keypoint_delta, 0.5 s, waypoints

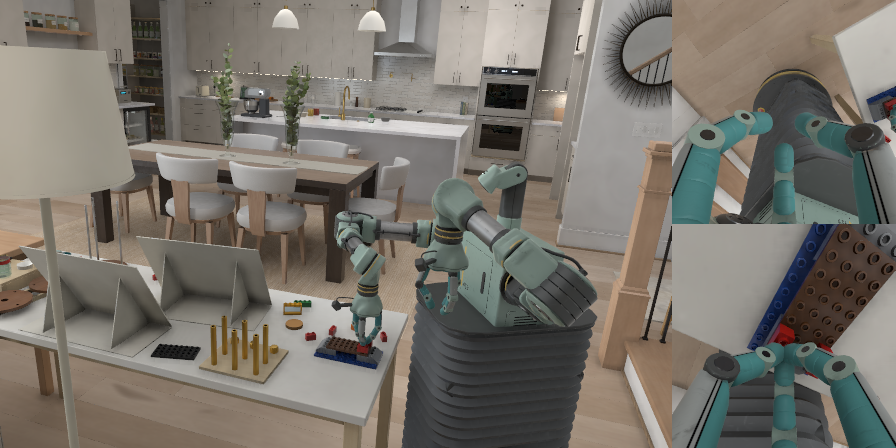R 119 761 1344, 0 100 0, 31 0 95, 0, tips 0 -8 147, 5 4 147, -7 4 146. L 254 490 1034, 0 100 1, -96 0 29, 24, tips 0 19 147, 18 -10 147, -18 -10 147. Base. Camera 833, 1 29 96, 100 -5 0

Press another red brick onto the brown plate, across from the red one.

R500501500t500507497i491494495m509495495 L500500500496500501504500499t500500500i500500500m500500500 B500500500
